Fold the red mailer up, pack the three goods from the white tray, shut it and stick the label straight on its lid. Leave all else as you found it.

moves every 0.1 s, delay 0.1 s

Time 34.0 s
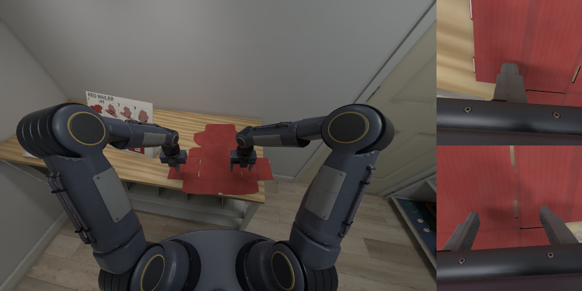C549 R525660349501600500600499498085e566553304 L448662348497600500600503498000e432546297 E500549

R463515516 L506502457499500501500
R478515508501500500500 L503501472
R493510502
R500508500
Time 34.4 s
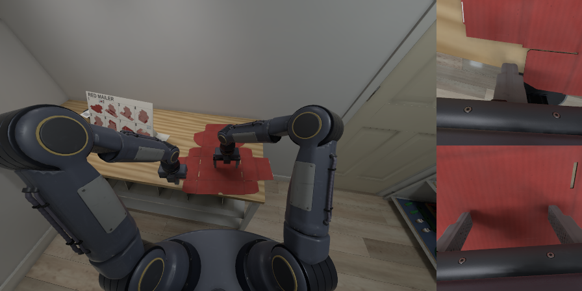C549 R509665356500600499600500498100e556559314 L450663332495600500600505498000e432542289 E500549

R501509499
R501505499
R501504499
hold
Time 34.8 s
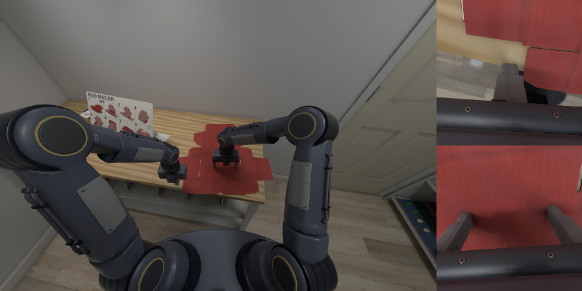C549 R509668356500600500600500498100e555560315 L450663332495600500600505498000e432542289 E500549

hold
R501506499 L502505499
R501508499 L503511498
L504514498
L504512499e503506511
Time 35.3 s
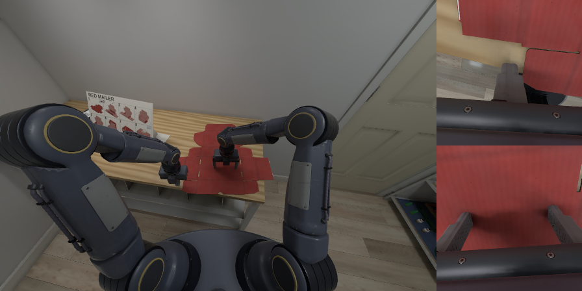C549 R509668357500600500600500498100e555561315 L451665332495600500600505498000e433543292 E500549

L505506500e501504507
L506501500
L506500500
L505499500
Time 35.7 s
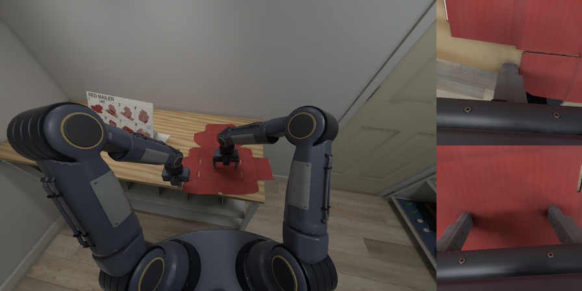C549 R509668357500600500600500498100e555561316 L453668332495600500600505498000e434544295 E500549

L504493500501501499500
L504485500501500497500
L506481499500500496500
L507482499500500496500
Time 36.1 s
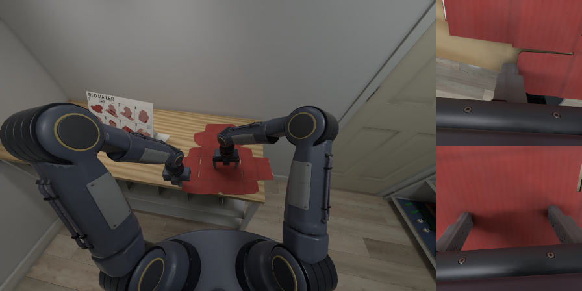C549 R509668357500600500600500498100e555561315 L454666332496600500600504498000e433543292 E500549

L509483499500500496500
L511483500500500495500
L514485500500500495500
L516486499500500494500
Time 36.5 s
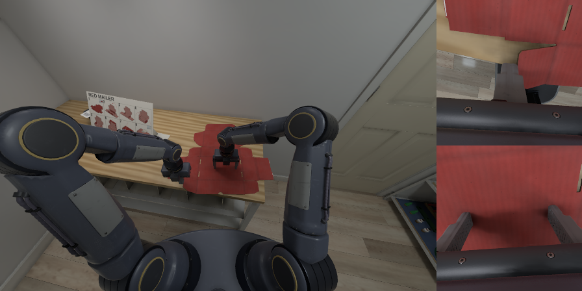C549 R509668357500600500600500498100e555561316 L457658332502600500600498498000e430541287 E500549

L522488499501500493500
L527490499500500492500
L532494499500500491500
L531499500500500491500
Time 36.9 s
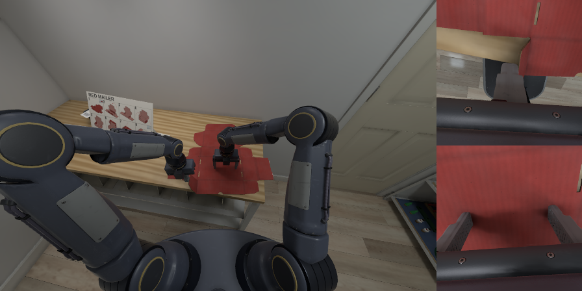C549 R509668357500600500600500498100e555561316 L465653331511599500599489498000e429540284 E500549

L529505499500501494500
L528510499500500496500
L525514499500500497500
L521518499
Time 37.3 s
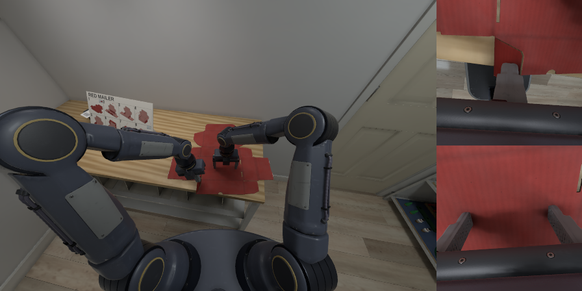C549 R509668357500600500600500498100e555561316 L478655331520598499598480498000e432542289 E500549

L516522499500500499500
L511523499
L506514499500500499500
L502501499
